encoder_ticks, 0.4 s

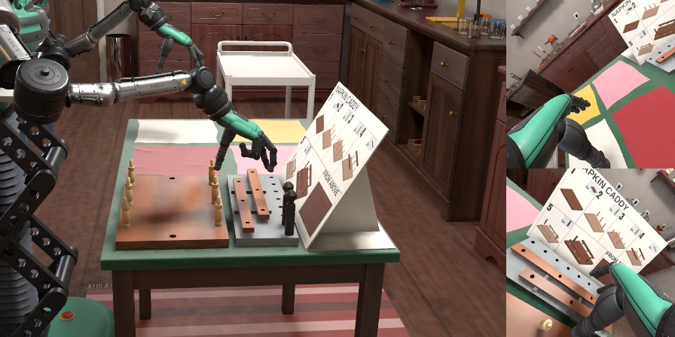R joints 41 47 -48 91 37 -60 36, 551 -260 889, 0 -1 -100, 100 0 0, 96, tips 15 -12 123, 24 102 125, 7 106 125, -9 40 66, -21 39 60. L joints 7 34 -1 129 28 -91 21, 417 263 991, 1 0 -100, -100 0 -1, 96, tips 15 12 123, 21 -106 124, 4 -106 125, -13 -107 122, -28 -104 102. Torso joints 325. Base. Camera 385 -1682 1406, 12 93 -34, 99 -12 3
2511,2580,1507,3078,2464,1366,2463,96,15,-12,123,24,102,125,7,106,125,-9,40,66,-21,39,60,2126,2433,2039,3514,2365,1012,2288,96,15,12,123,21,-106,124,4,-106,125,-13,-107,122,-28,-104,102,325,0,0,2048

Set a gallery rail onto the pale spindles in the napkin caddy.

2507,2578,1506,3074,2459,1372,2465,75,15,5,125,24,92,126,7,93,125,-9,40,66,-21,39,60,2126,2433,2039,3514,2365,1012,2288,96,15,12,123,21,-106,124,4,-106,125,-13,-107,122,-28,-104,102,325,0,0,2048
